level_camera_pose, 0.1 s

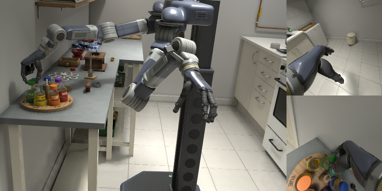R -464 432 1305, 3 100 -9, -96 0 -30, 14, tips 15 26 124, 16 66 126, 6 45 62, -10 42 56, -22 42 51. L 172 362 878, -21 91 -35, -68 12 72, 96, tips 15 12 123, 21 -106 124, 4 -106 125, -13 -107 122, -28 -104 102. Base. Camera 546, 2 34 94, 100 -7 0
R384608576503600491404500470014t500500500i500500500m500500500r500500500l500500500 L543590469479591465432512572096t500500500i500500500m500500500r500500500l500500500 B500500500

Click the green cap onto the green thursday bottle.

R384609577507597477404500470000t502517495i502483495m500500501 L543590470479591464432512572096
